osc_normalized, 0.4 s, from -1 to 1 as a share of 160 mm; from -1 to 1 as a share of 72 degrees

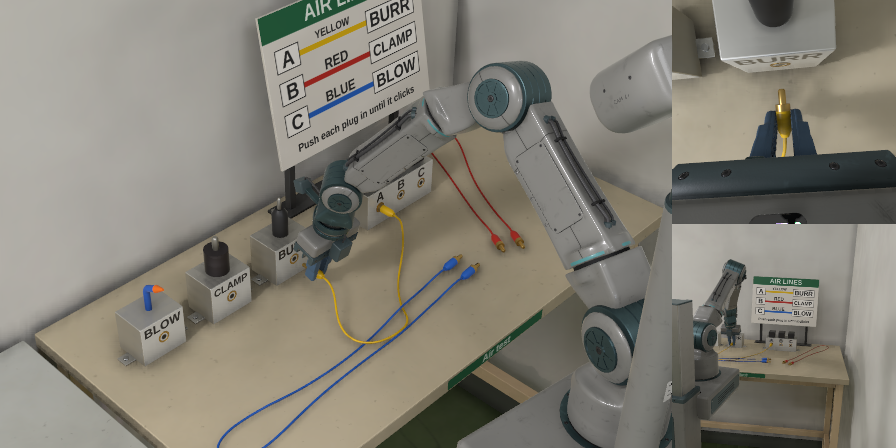R 659 110 898, 30 4 -95, 14 -99 0, 15. Base. Camera -625 1025 2147, 65 -48 -59, -60 -80 0

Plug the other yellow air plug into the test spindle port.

[0.093, 0.010, 0.002, -0.005, -0.005, 0.001, 1.00, 0.000, 0.000, 0.000]
